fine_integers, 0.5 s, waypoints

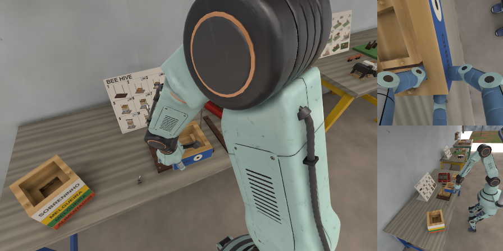R 383 7 914, 16 -20 -97, -58 77 -26, 22, tips 0 -21 147, 15 9 145, -16 9 145. Base. Camera 39 166 1521, 57 -37 -74, -54 -84 0
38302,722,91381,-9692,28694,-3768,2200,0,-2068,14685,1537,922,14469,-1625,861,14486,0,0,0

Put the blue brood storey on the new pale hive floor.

48021,-1689,87573,-9550,28670,-4059,755,0,923,12790,-1163,-978,12469,1226,-995,12473,19,2,0
